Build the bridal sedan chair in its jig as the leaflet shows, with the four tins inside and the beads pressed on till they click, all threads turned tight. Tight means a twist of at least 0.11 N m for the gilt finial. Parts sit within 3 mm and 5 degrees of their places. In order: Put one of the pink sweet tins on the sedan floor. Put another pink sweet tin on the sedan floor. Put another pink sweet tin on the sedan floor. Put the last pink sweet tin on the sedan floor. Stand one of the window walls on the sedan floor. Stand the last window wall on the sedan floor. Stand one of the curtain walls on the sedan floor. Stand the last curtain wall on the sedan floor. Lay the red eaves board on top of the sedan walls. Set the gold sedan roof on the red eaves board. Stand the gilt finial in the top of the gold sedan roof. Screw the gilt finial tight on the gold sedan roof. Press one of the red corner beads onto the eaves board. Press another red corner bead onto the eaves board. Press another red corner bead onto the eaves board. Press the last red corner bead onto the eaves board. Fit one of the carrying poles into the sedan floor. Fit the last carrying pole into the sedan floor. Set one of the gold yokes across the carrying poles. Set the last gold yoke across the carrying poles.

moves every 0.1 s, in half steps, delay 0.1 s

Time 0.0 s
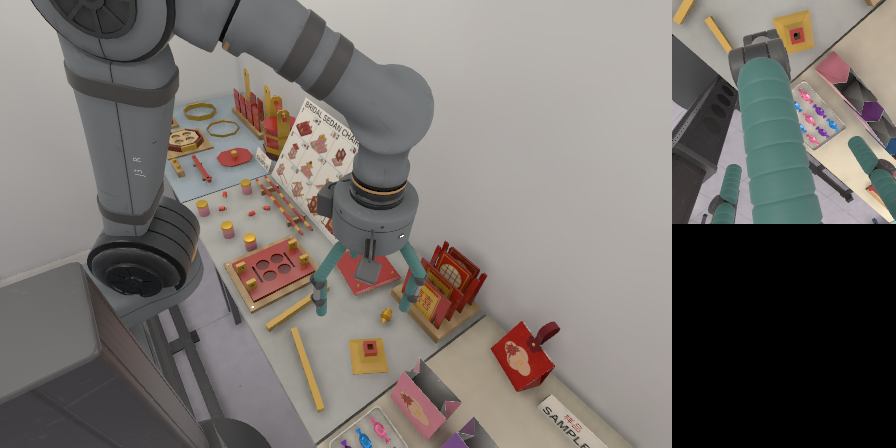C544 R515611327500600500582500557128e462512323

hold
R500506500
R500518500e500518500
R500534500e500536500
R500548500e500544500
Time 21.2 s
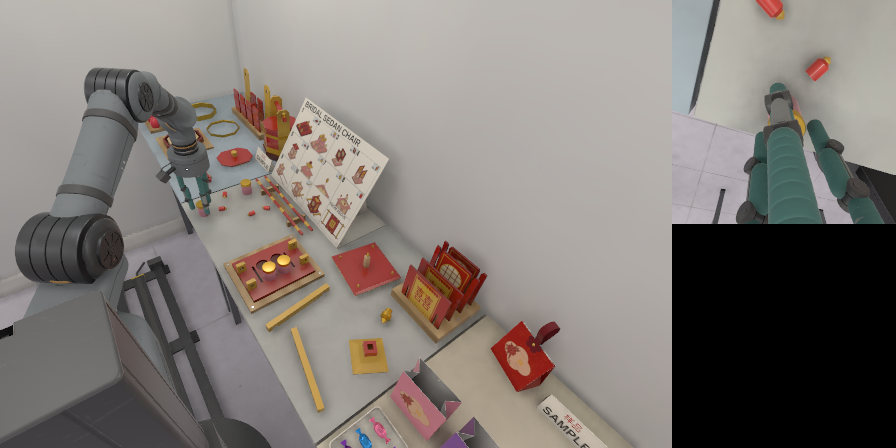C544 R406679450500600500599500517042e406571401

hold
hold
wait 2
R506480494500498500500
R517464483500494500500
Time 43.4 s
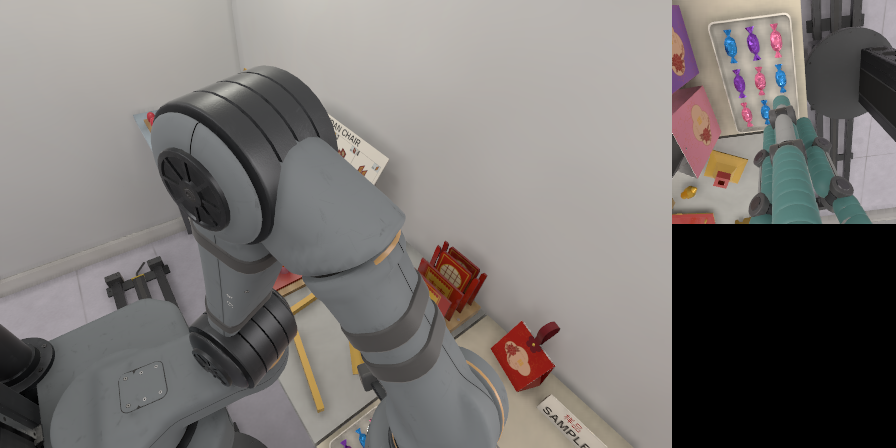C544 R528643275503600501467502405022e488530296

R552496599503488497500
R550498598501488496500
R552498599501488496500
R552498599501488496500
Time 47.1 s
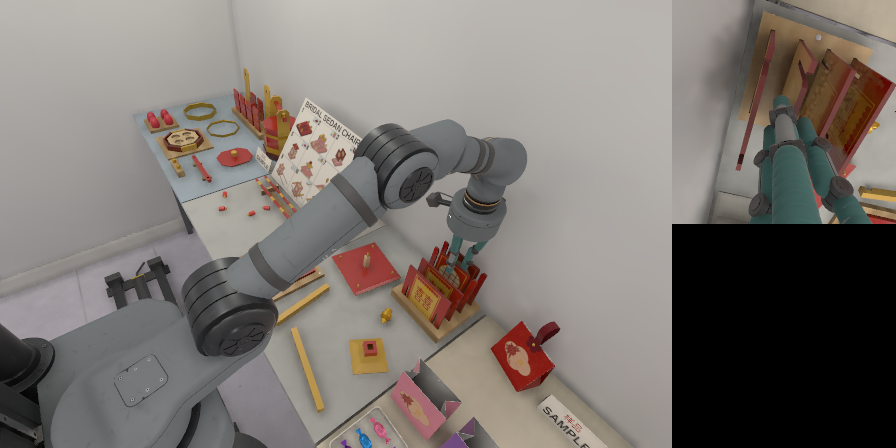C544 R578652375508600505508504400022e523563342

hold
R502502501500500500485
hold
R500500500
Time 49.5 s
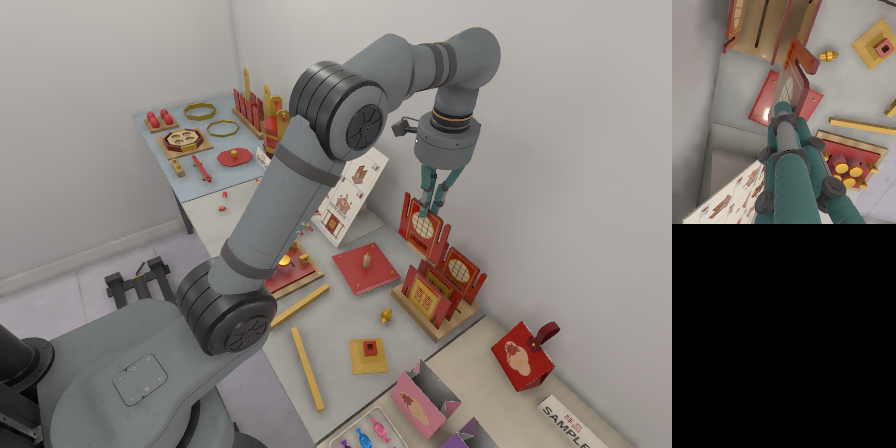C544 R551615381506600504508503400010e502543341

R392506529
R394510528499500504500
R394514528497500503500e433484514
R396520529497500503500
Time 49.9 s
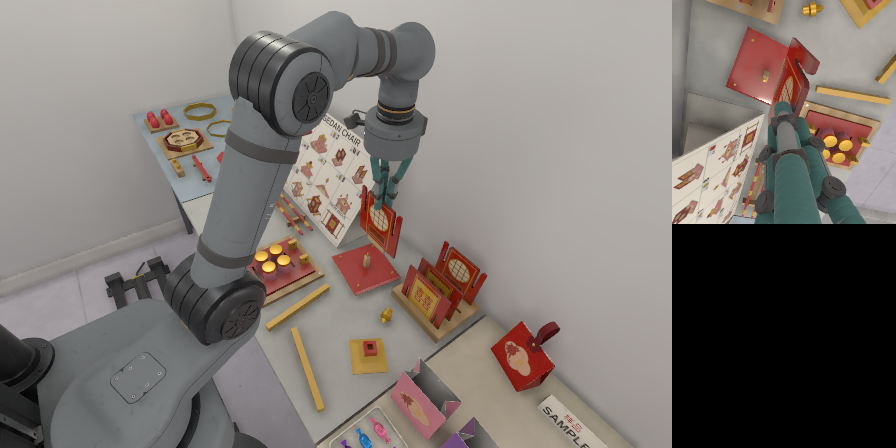C544 R528617388504600503508502400010e486537342

R396524529497500503500
R399530528499500504500
R401536526499500504500
R403542527
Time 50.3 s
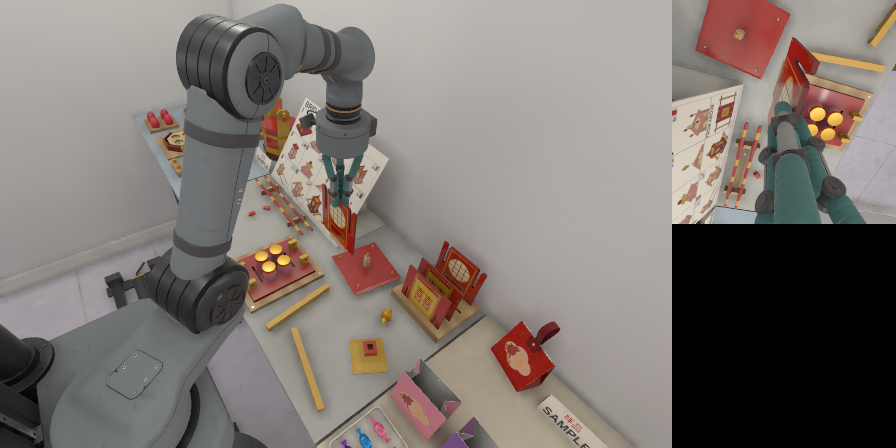C544 R506622394503600501508501400010e473535345

R405546528499500502500
R410550525499500504500
R421554521
R446558515
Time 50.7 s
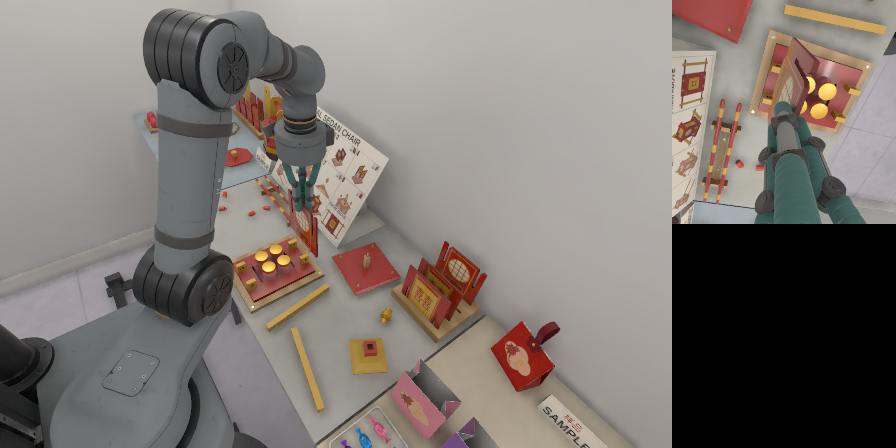C544 R486632399501600500508499400010e464535350

R474560508
R491552501
R498540499
R500522500
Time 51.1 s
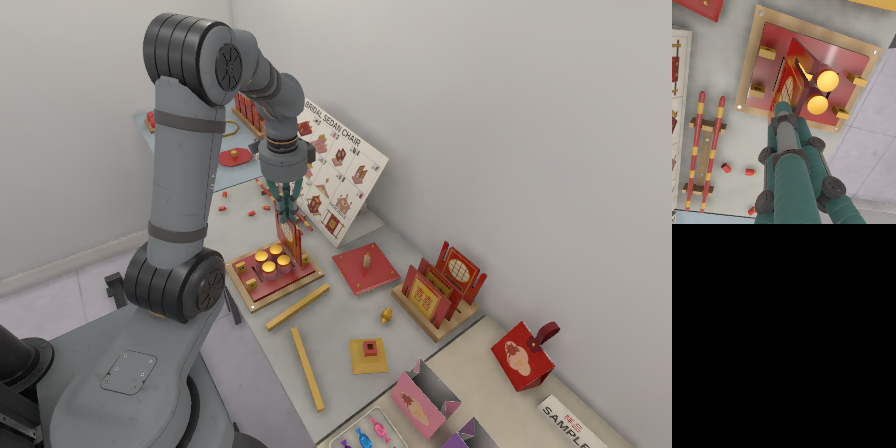C544 R478644401500600499507499400010e461538356

hold
hold
hold
R500504500
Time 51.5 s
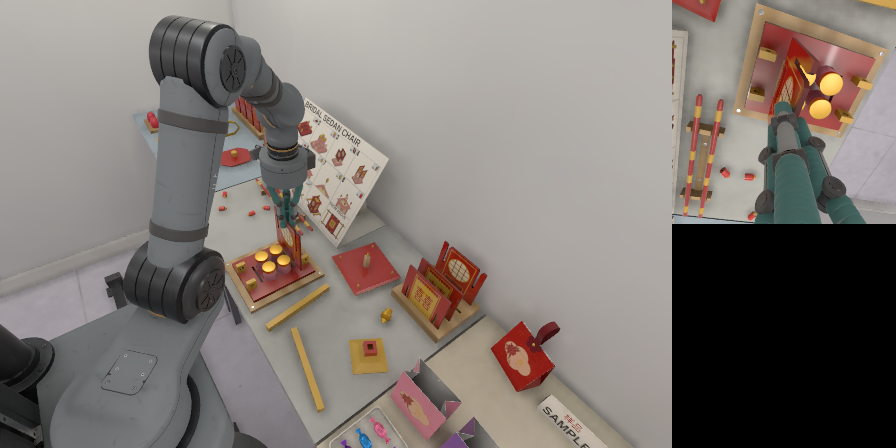C544 R478647401500600500508500400010e462538357

R499510502499500502500
R499514502
R502516501
R500520500
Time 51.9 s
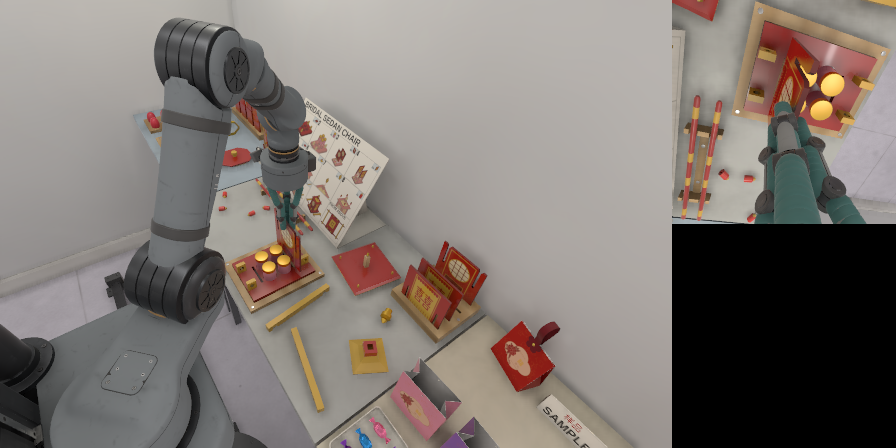C544 R478649402499600499508499400010e462539358

R500520500
R500514500
hold
hold
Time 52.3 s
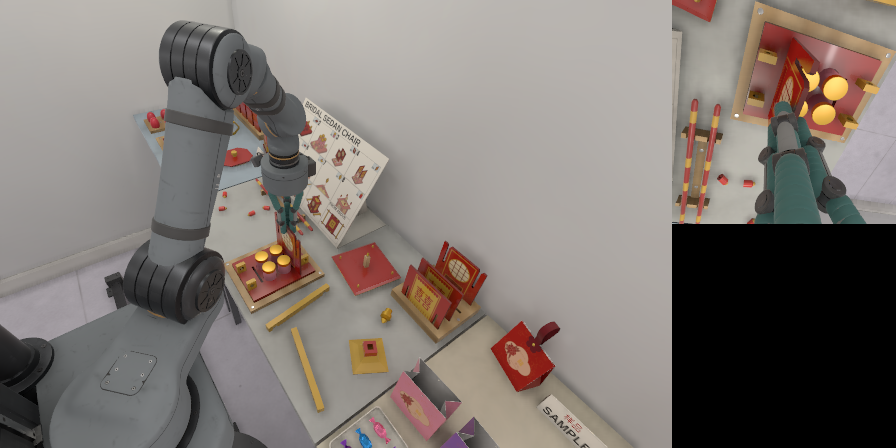C544 R478652402499600499508499400010e463540360

R500502500
hold
R500500500
R500498500500500500512
hold
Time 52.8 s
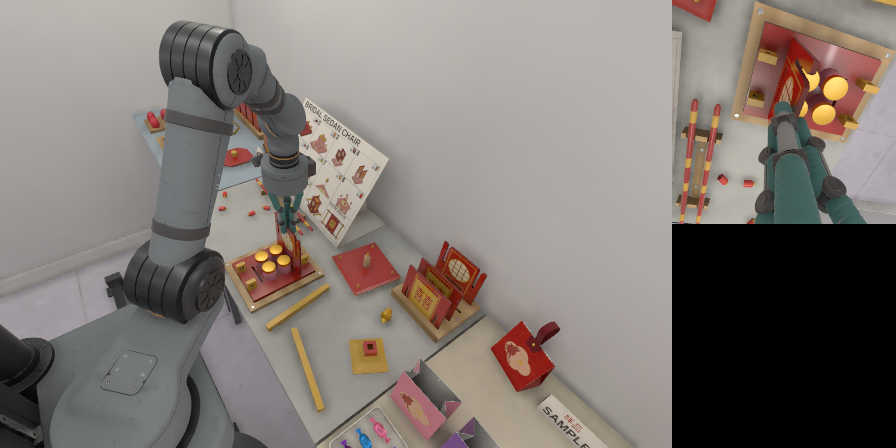C544 R478652402499600499508499400010e463540360

hold
hold
hold
hold
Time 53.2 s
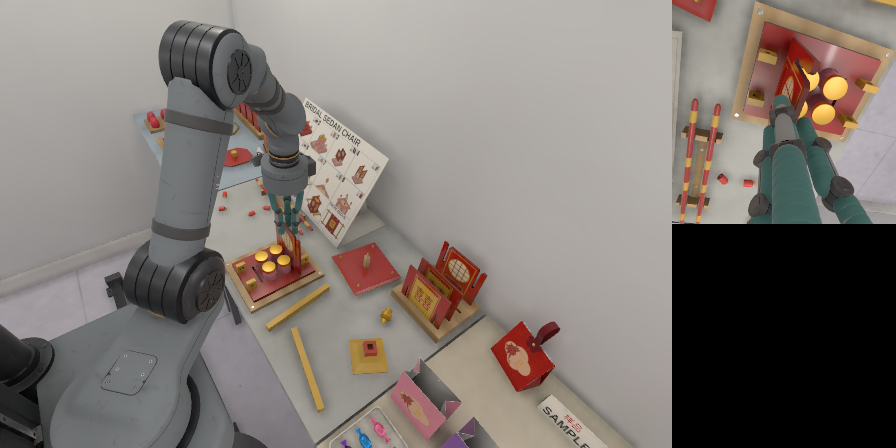C544 R478652402499600499508499400023e463540360

hold
hold
hold
hold
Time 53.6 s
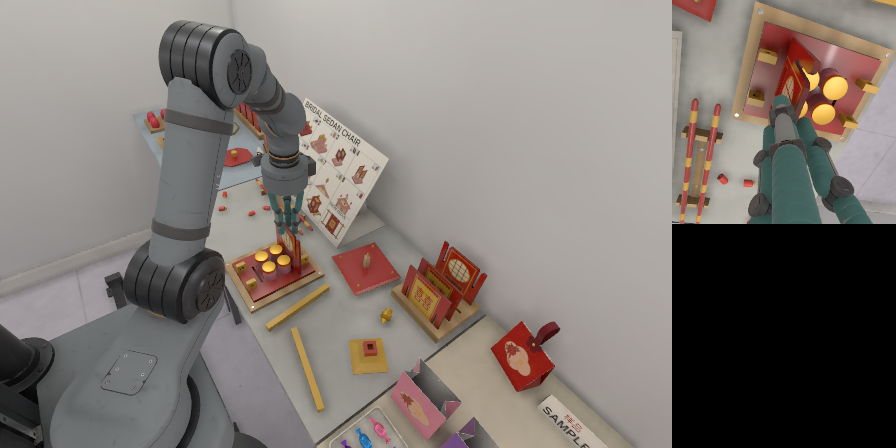C544 R478652402499600499508499400022e463540360

R501480498
R505460498500498500500
R517460495501494498500
R530476494501492498500
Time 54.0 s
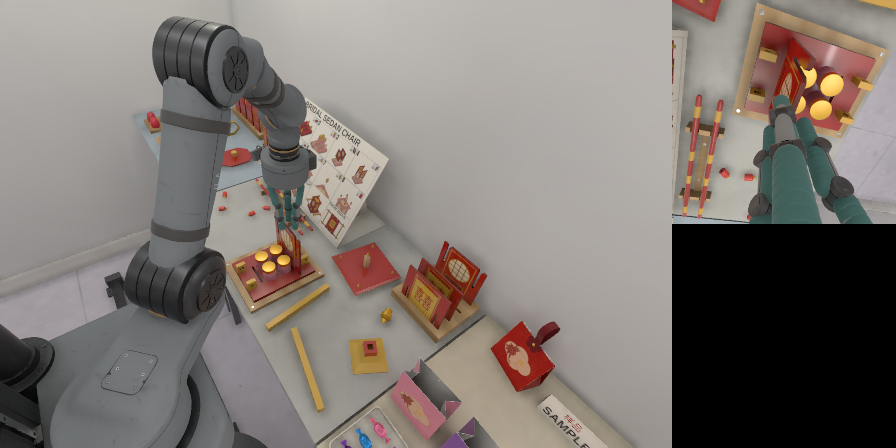C544 R479647401500600500509500400022e462539357

R548484491501488498500
R564486487501482498500
R584486479503476497500
R600486476504470495500
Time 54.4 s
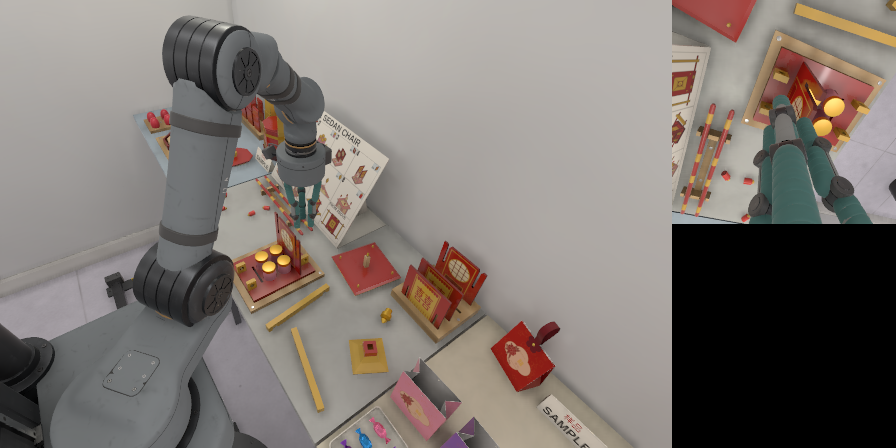C544 R490643399501600501520500402022e467537354

R608486477502468494500
R608488477500470494500
R608492477500470494500
R604494477502470494500
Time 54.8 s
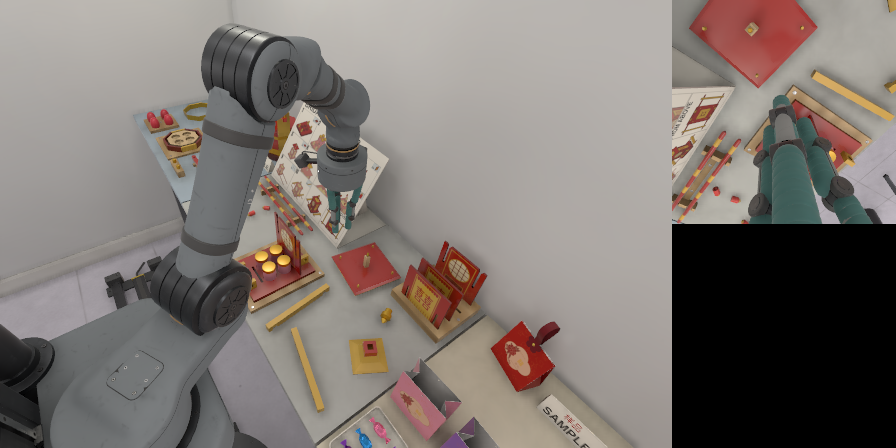C544 R513640394504600503541501409022e479538349

R586496480502476494500
R565498485502482494500
R550500490499484496500
R550500490499486496500
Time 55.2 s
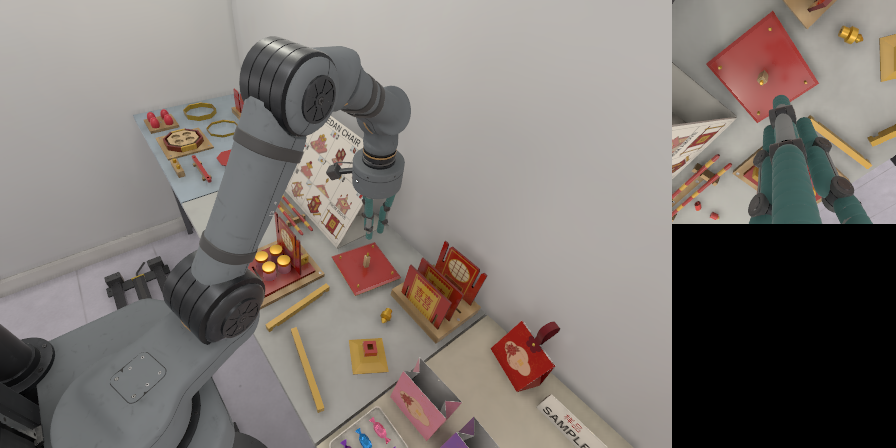C544 R530639390507600505556500417022e489540346

R569500484502480494500
R590500479502474494500
R602502475500472494500
R608504477501470492500
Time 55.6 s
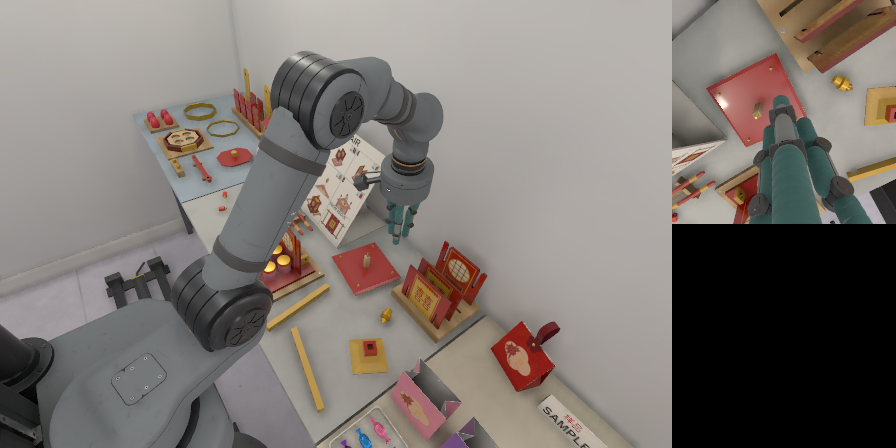C544 R546639386509599506569498428022e498543344

R608504477501468492500
R609504475501470492500
R606506476499472491500
R597510479499472491500
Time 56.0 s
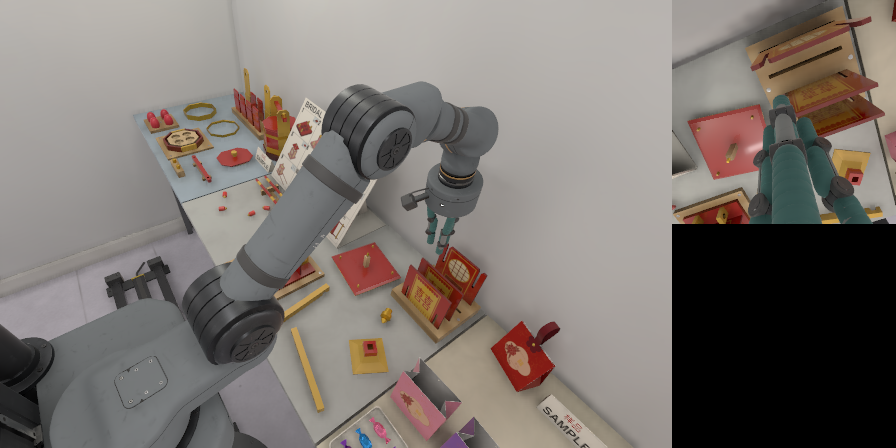C544 R570640381512599509583494445022e513550341

R570516487500480494500
R543520494501488496500
R519514500
R506506502
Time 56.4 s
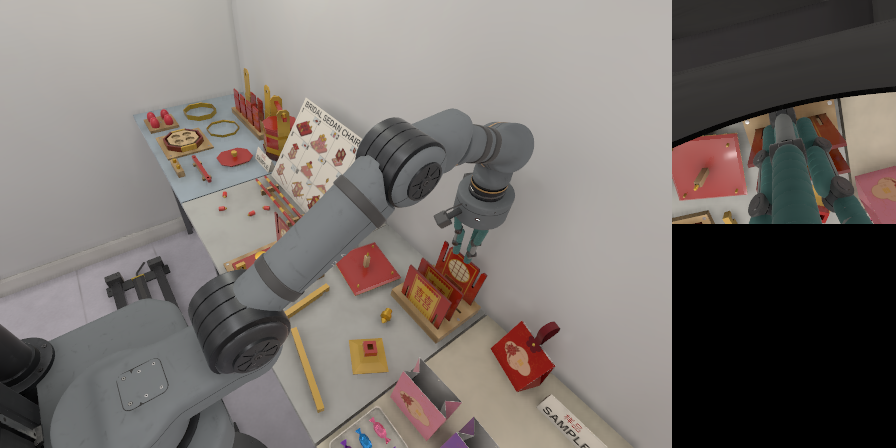C544 R583644378514598510590492457022e523559339

hold
hold
R502516501
R506534502
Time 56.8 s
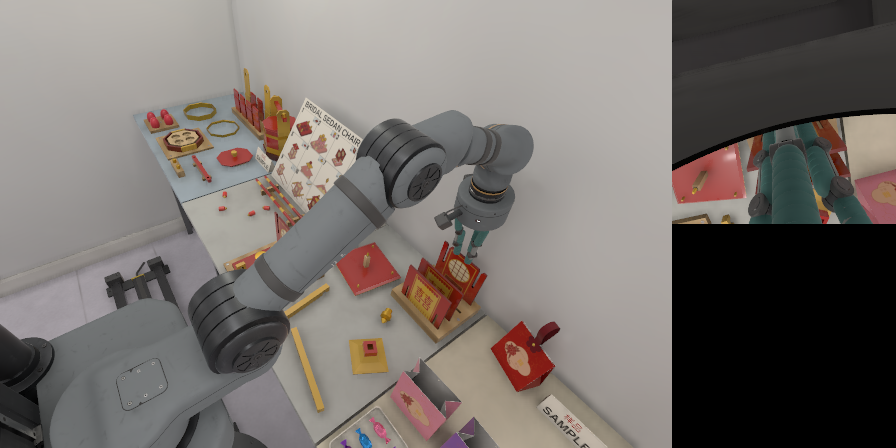C544 R583645378515598510590491457022e524560339

R505540504
R503534503497500501500
R502520501
hold
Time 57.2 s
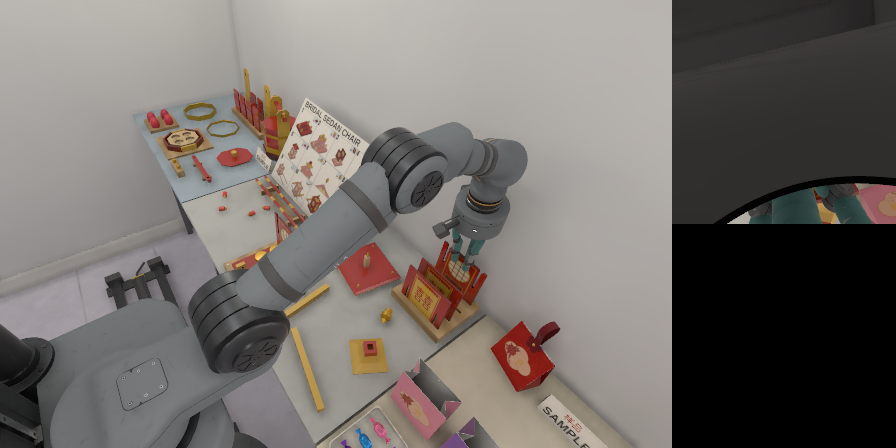C544 R584652379514599509590491457022e526563340

hold
R498498499500502500484
hold
hold
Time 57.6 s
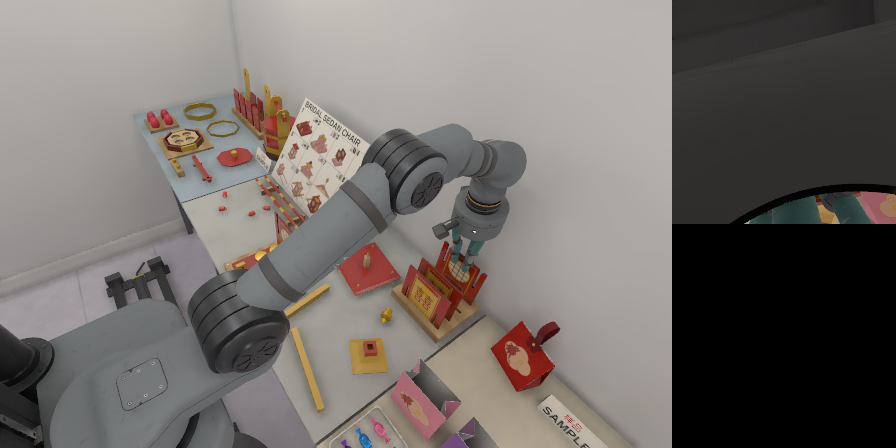C544 R584653379514599509589491456019e526564341

hold
R502500501
hold
hold
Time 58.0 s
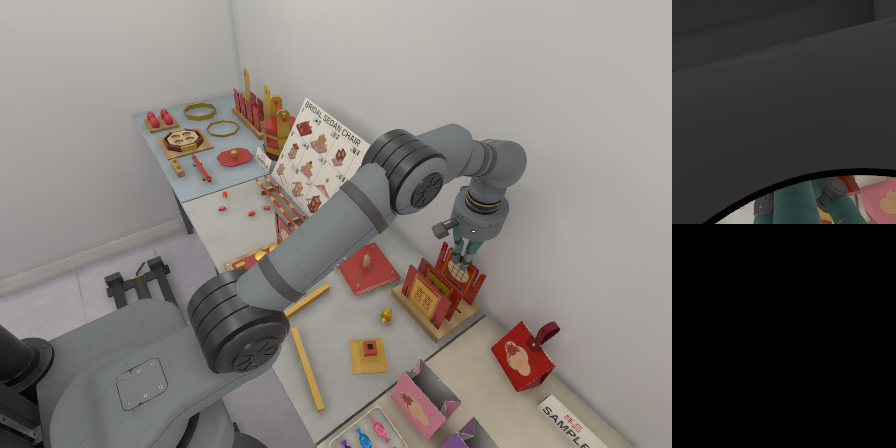C544 R583653379513599508589492456012e526564341

hold
hold
R505480504
R503456503
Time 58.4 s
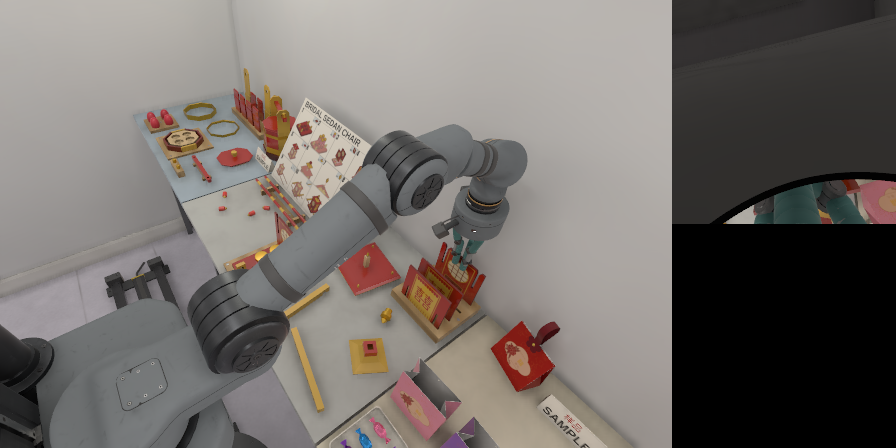C544 R583652378512599508589492456011e526565341

R497432503503500497500
R489416502
R477404500500500500504
R470396500
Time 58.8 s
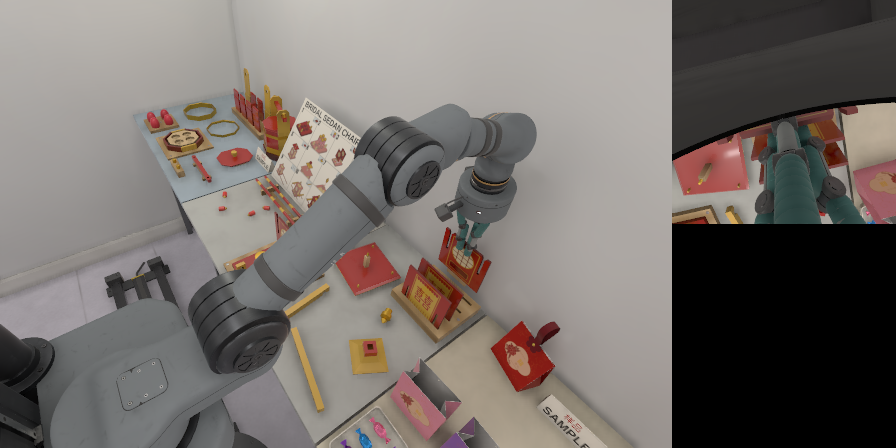C544 R581638379514599509589492456010e523559339

R463394502
R454398503499500504500
R432416506
R413438507497500503500
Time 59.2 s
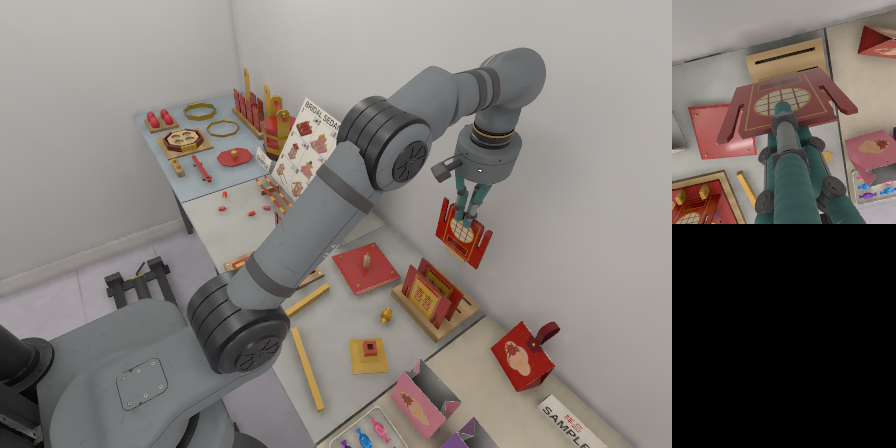C544 R573615379513599509589492456010e517552338

R395464507494500504500
R387486508
R383500507496500505500
R383500505495500507500
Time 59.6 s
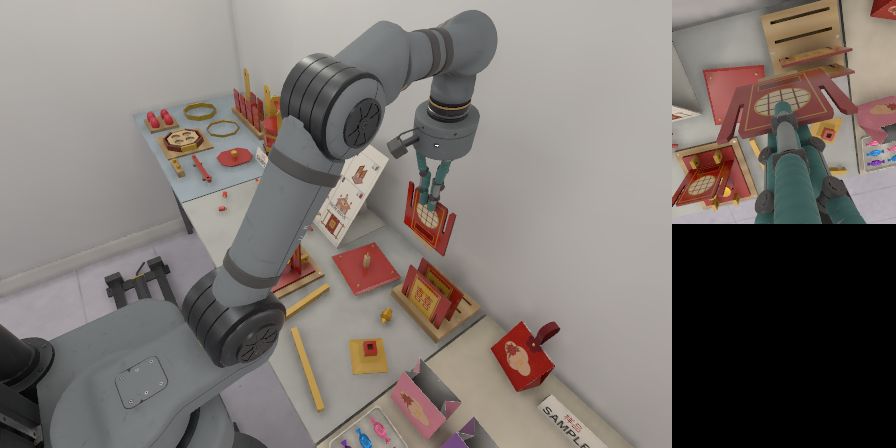C544 R551609381511599507590493456010e502541336

R385500508
R384500510498498506500
R385500508498500506500
R385500508495500507500
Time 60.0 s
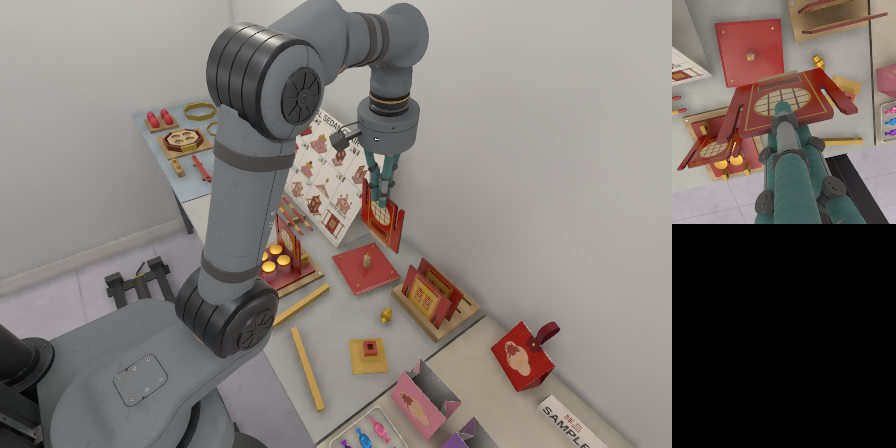C544 R526609382508599505590495457010e486533332

R387500508e437490497
R387500508496500505500
R385500508496500505500
R387500507496500505500
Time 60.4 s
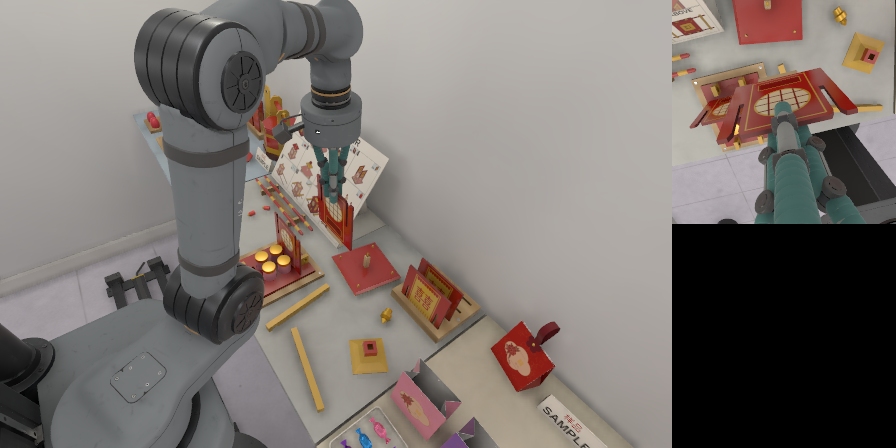C544 R501609384506600503590496456010e472530330

R389502507498500506500
R388504509498500506500
R391520508498500506500
R400542507
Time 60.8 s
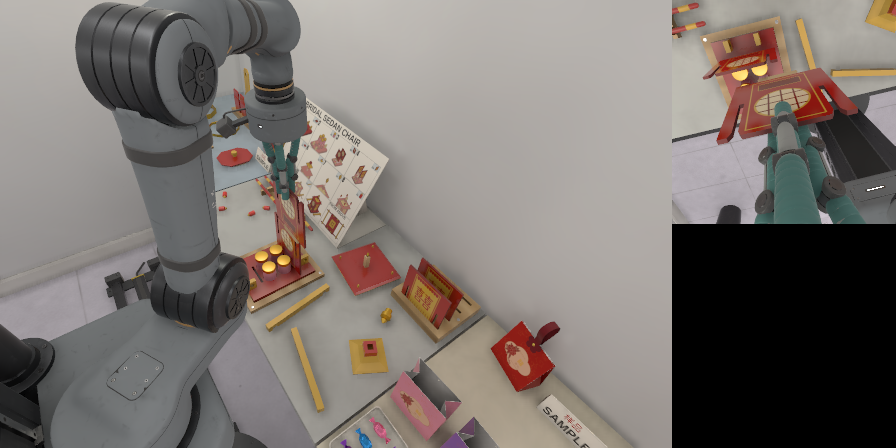C544 R477610386503600501590498456010e461529328

R420566505499498504500
R437586505
R454596503499500504500
R467594503
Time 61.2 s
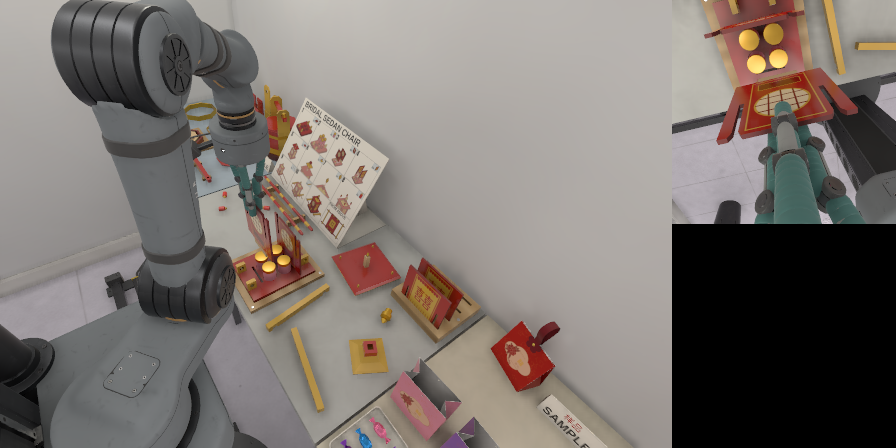C544 R461626387501600500590499457010e455529331

R482584502
R493572502
R500556500
R502542501
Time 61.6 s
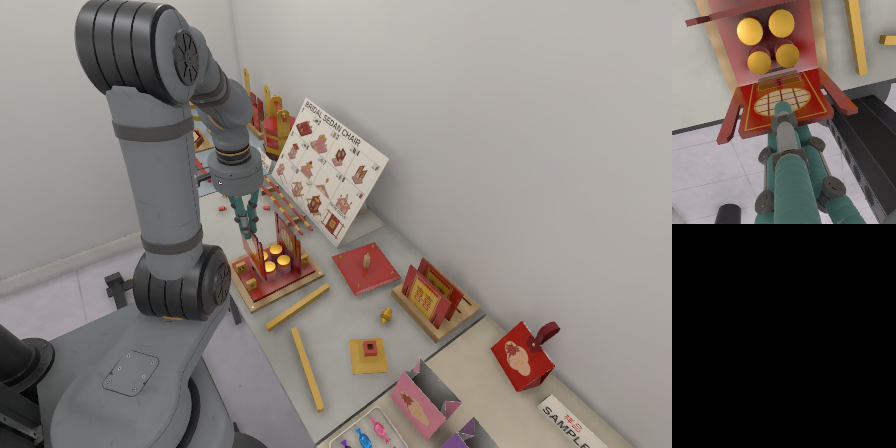C544 R457643387500600499590500457010e453531341

R502522501
hold
hold
hold
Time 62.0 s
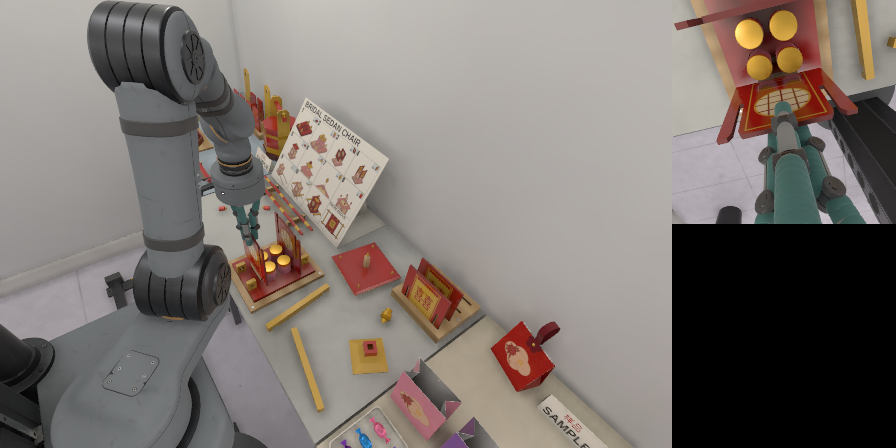C544 R457647387500600500590500457010e454532345

R500500500
R498502499
R497506497
R496508499
R498510499
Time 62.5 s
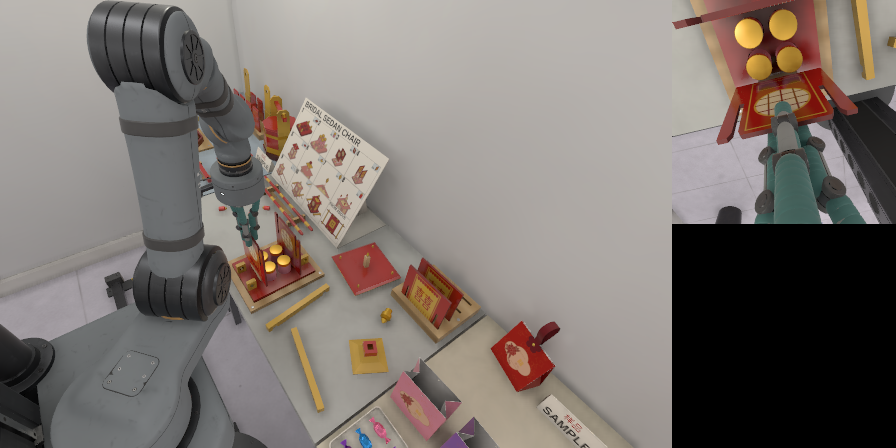C544 R457648387500600500590500457010e453532345

R500512500
R501518498
R503524499
R503532499
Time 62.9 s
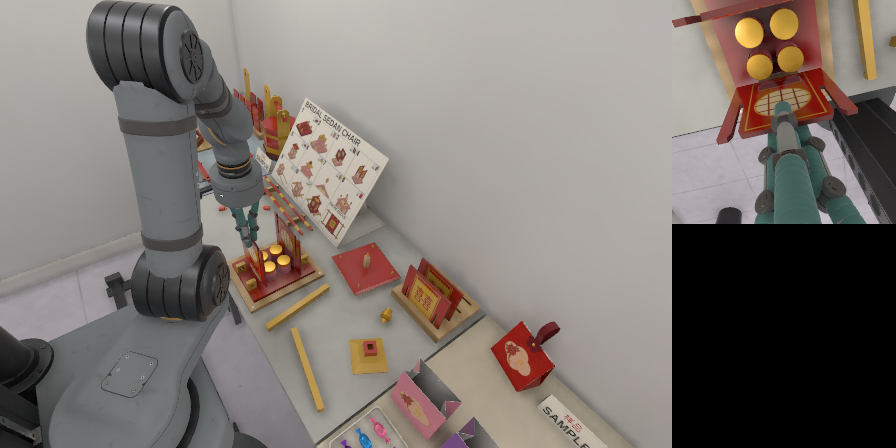C544 R457648387500600500590500457010e453532346

R501534498
hold
R503522499
hold
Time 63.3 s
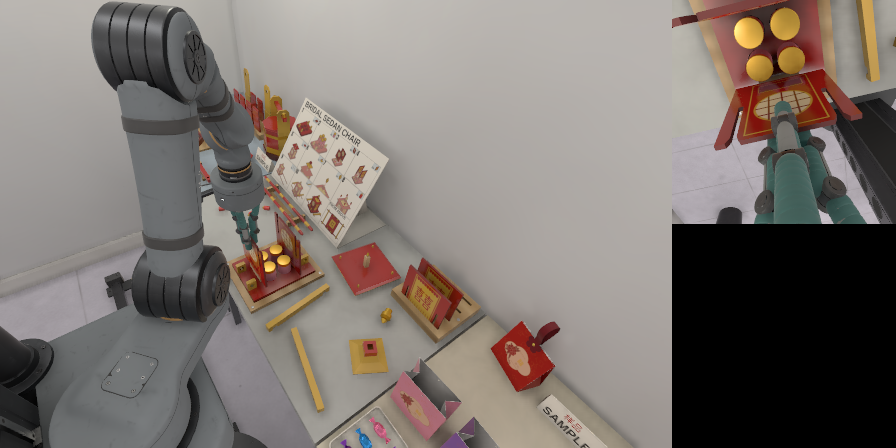C544 R457650387500600501590500457011e453533347

R501518498498500499500
hold
hold
R504514499
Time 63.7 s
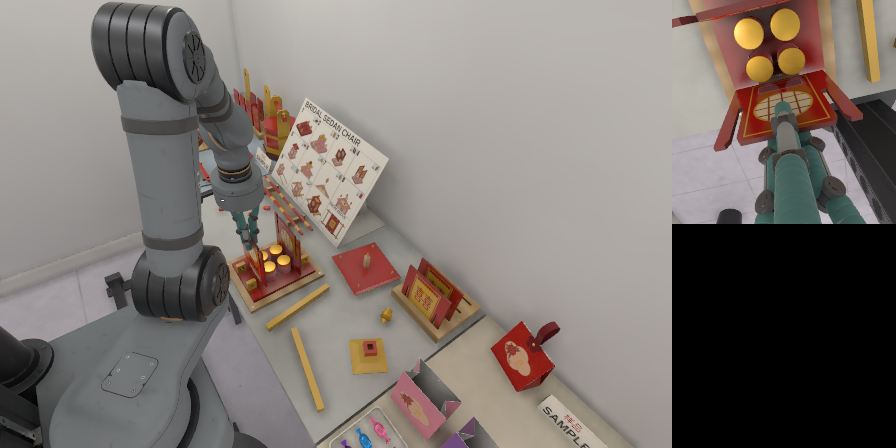C544 R457651387501600501590500457010e453533347

R506512500
hold
hold
R503510499
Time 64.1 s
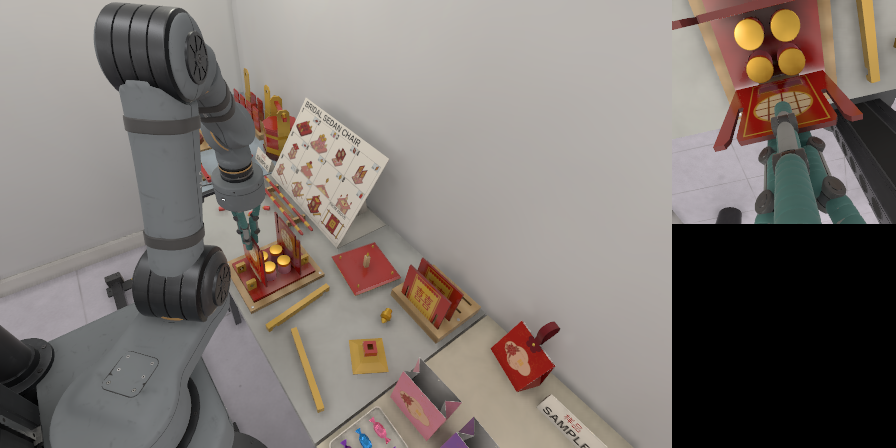C544 R457651387500600500590500457010e454533347

hold
hold
R503504499501500498500
R503498499
R502494501501500498500
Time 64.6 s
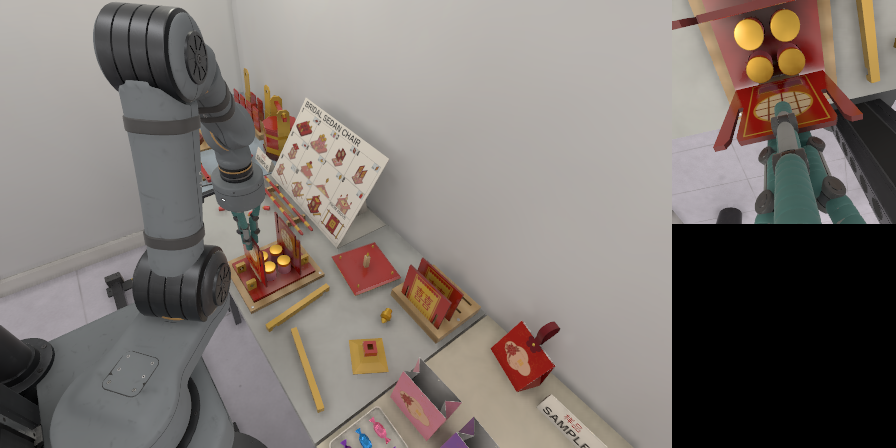C544 R457651387500600501590500457010e454533347

R500492500
hold
hold
hold
R500506500
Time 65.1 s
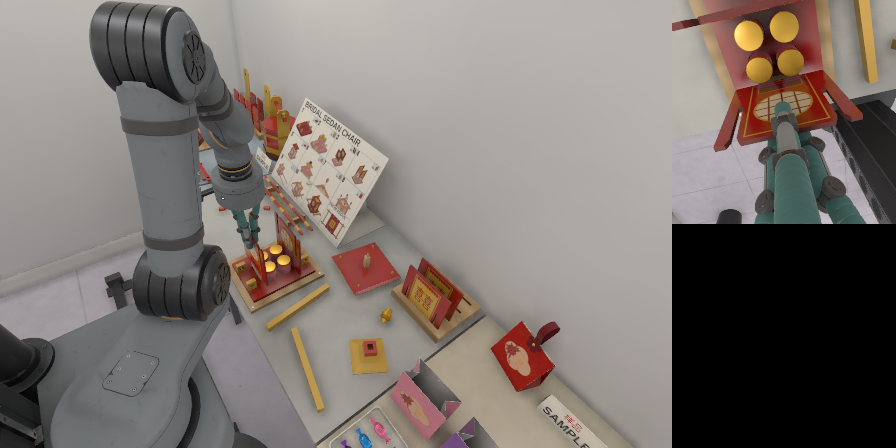C544 R457650387501600501590500457010e453533346

R500510500
R498514499
R498516499
R500520500
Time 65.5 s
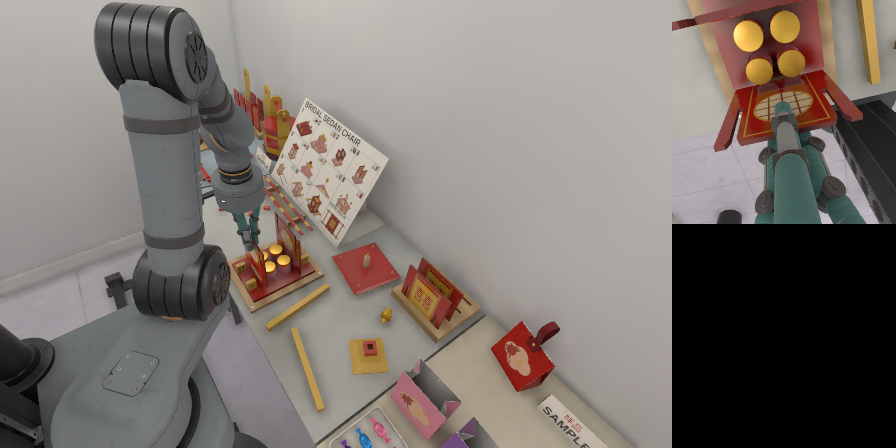C544 R457652387501600501590500457010e453533347

R502520501
R500514500
hold
hold
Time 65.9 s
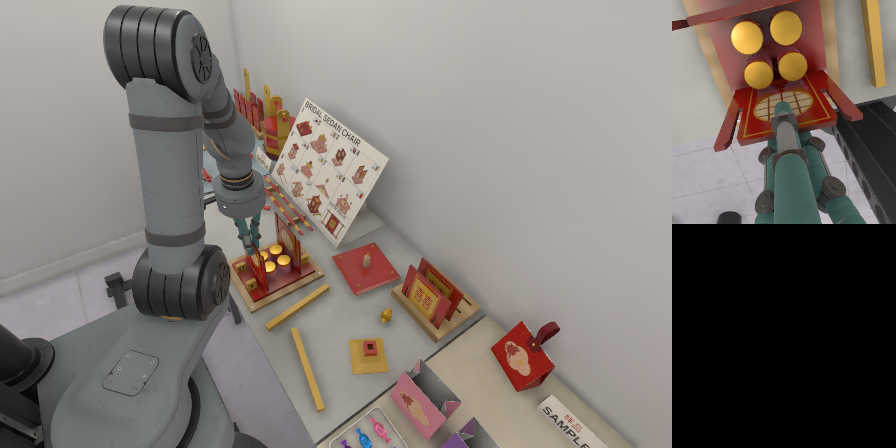C544 R457655387501600501590500457010e454534350

hold
R500500500500500500512
hold
hold
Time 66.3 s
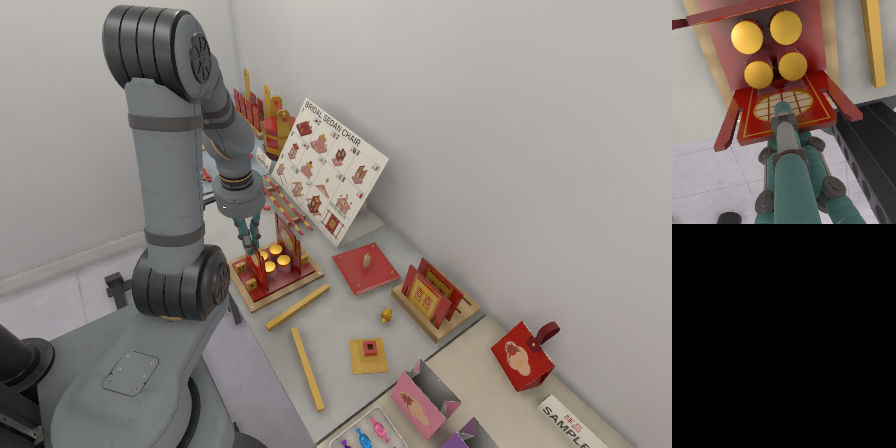C544 R457655387501600501590499457011e453534350

hold
hold
hold
hold
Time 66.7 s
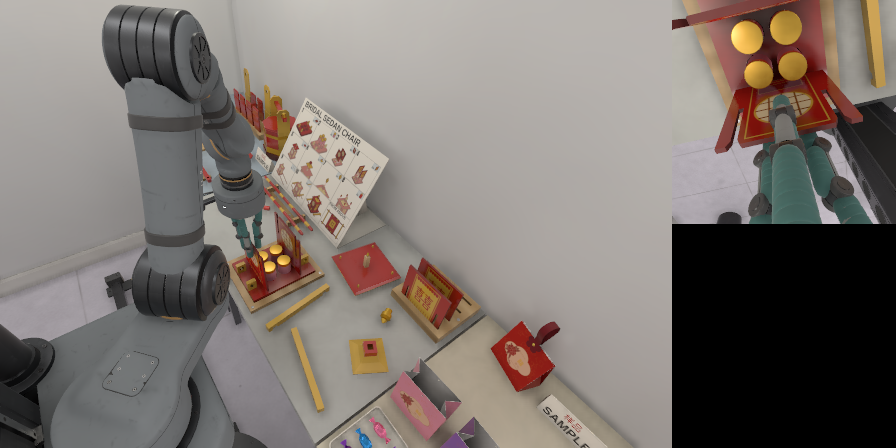C544 R457655387501600501590500457022e453534350

hold
R502478501
R502456501
R510452497500498500500
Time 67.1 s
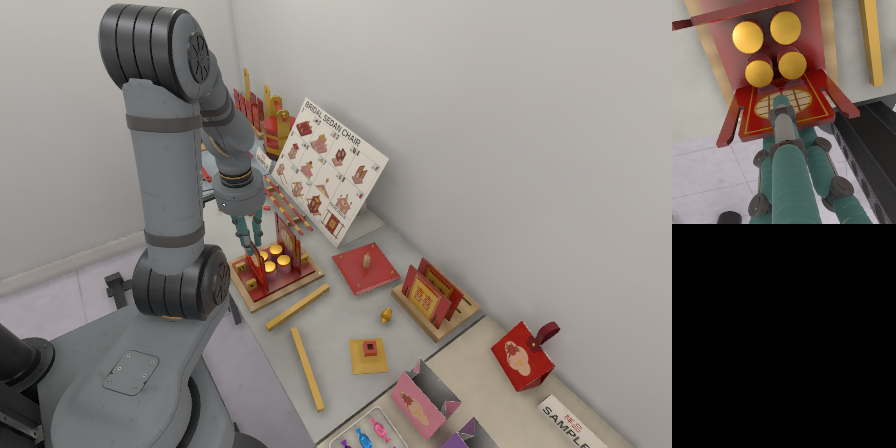C544 R457652387501600501590500457022e453534349

R521462495500494500500
R532476494500490500500
R543486492498488499500
R562488486498482499500
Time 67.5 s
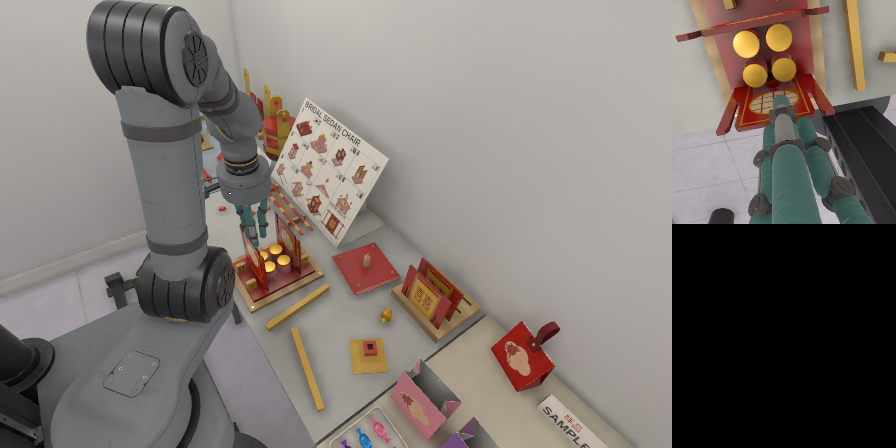C544 R462645386501600501592500462022e455532341

R583486481500478500500
R597486477500474500500
R604486477498470499500
R604490477498470499500
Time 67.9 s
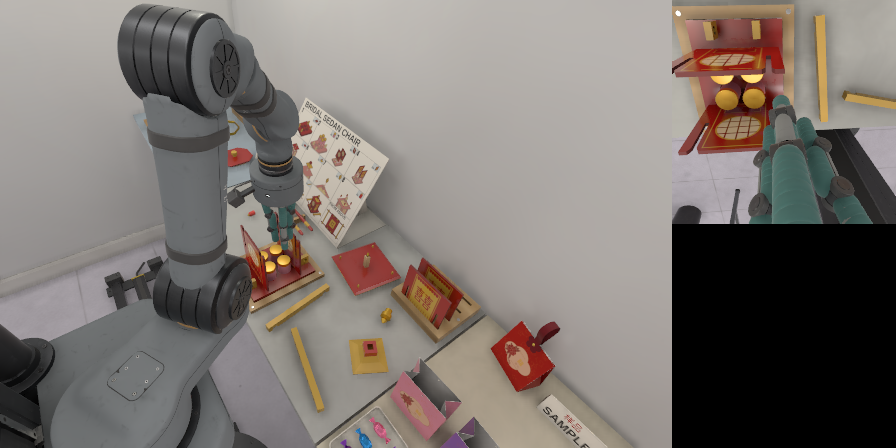C544 R480642382501600501598500478022e465531337

R602492477498470499500
R599494478500472500500
R590496481501474498500
R569498486499480497500
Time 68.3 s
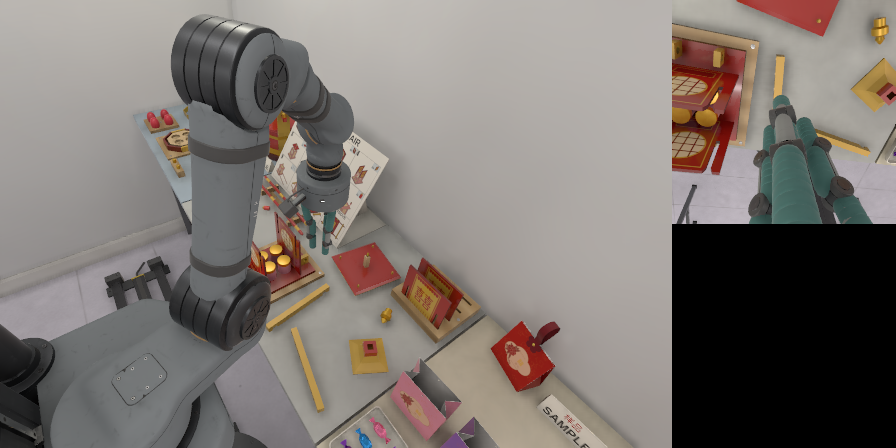C544 R502640377500600501600500500022e477532334

R550500490499486497500
R546500491501486498500
R558500487501484498500
R576502483500480500500
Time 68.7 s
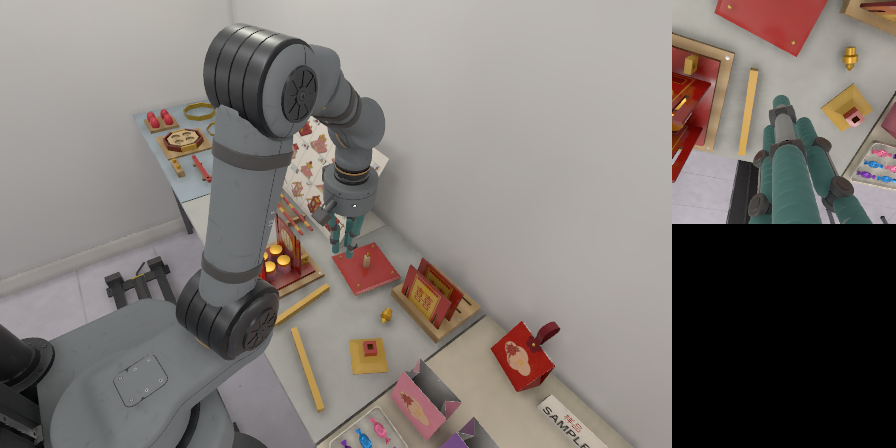C544 R514640375500600501599500512022e485534333

R594504480500474500500
R604506477500470500500
R604506476499470497500
R604510477499470497500
